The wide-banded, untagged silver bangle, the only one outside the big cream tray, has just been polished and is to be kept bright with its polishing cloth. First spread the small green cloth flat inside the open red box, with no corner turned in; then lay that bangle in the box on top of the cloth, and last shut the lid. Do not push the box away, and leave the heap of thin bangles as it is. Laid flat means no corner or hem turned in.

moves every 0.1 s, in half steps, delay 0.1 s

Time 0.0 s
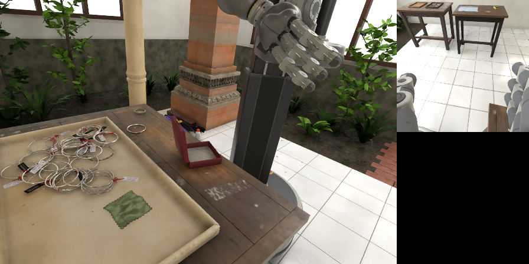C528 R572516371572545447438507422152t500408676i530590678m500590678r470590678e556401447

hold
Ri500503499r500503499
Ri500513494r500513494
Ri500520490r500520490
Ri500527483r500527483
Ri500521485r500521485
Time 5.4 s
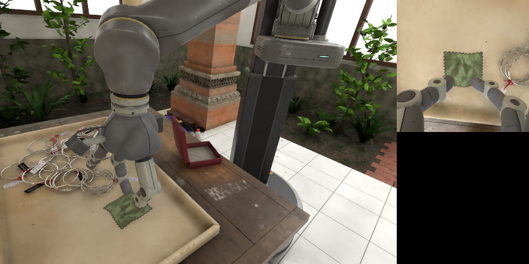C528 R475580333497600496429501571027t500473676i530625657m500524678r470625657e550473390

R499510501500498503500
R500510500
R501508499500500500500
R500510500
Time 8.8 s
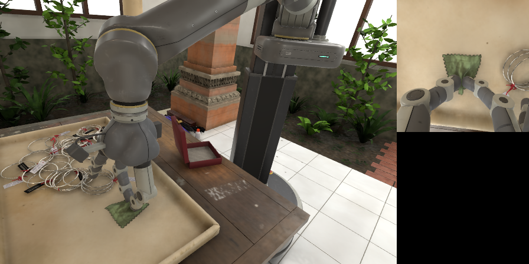C528 R474583334498600495429502570000t500485676i530614666m500508679r470614666e549474391

R503462506
R504458504i500495503r500495503
R504460504i500497502r500497502
R501476504i500497501r500497501
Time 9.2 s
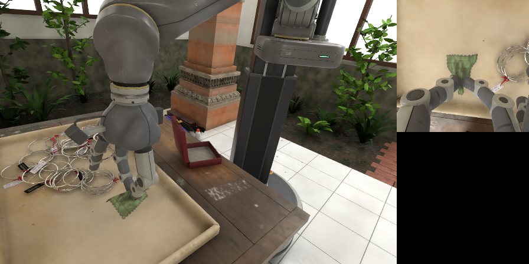C528 R475575334497600494429502570000t500485676i530608670m500508679r470608670e551468391

R500494503
hold
hold
hold
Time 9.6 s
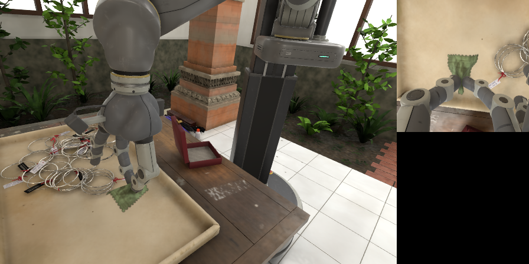C528 R475572335497600495429502570000t500485676i530605671m500508679r470605671e552465391

hold
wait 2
R504460504490504507500
R508420512481510515500
R517404517478512518500
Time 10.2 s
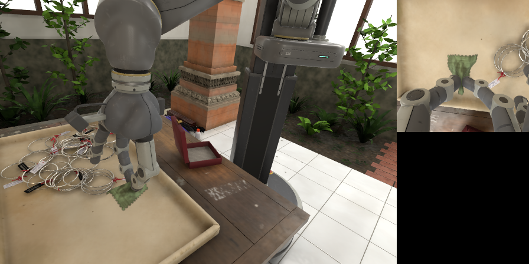C528 R475570335495600492430503571000t500485676i530605671m500508679r470605671e554461391

R521418525478512518500
R527440537483512514500
R540458556486512508500
R554478571489512505500
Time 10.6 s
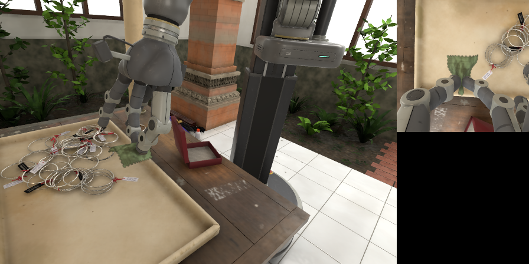C528 R479551340481595477436506577000t500485676i530605671m500508679r470605671e568436397

R562494582491512503500e540428548
R566502586494512500500
R566502586499512499500
R564502588503512494500
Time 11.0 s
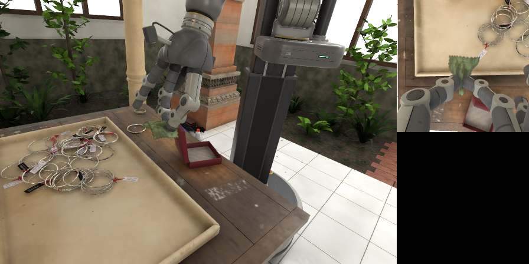C528 R492548357476593471443511582000t500485676i530605671m500508679r470605671e576418409

R563502586504512490500
R560508581506512489500
R555516575509512489500
R541536555514512486500
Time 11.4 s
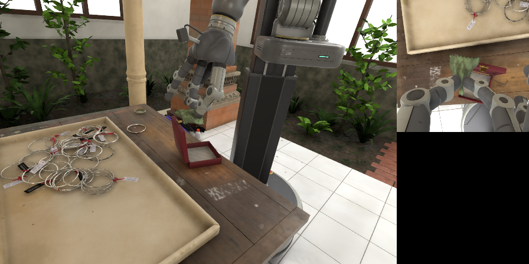C528 R506549377478594474452512587000t500485676i530605671m500508679r470605671e581408419

R526556536519512482500
R512574516520512481500
R503582506520512481500
R500574503514508486500
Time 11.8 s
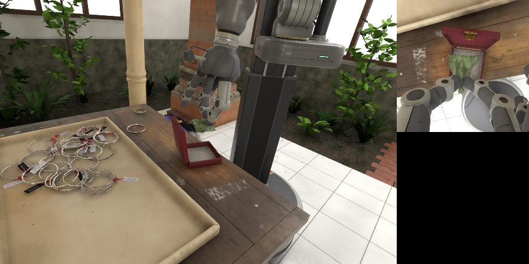C528 R513560386488598487461507592000t500485676i530605671m500508679r470605671e582415411

R501558501509504492500
R501532501
hold
hold
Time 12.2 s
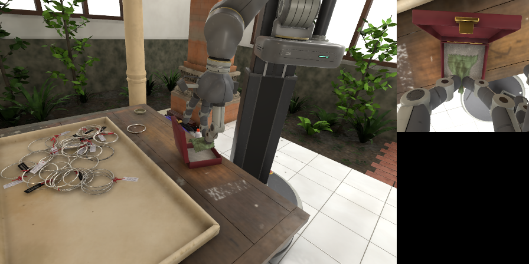C528 R514573386495600496465502594000t500485676i530605671m500508679r470605671e579427401

hold
hold
hold
R496510498500504500500
R493522496501506501500
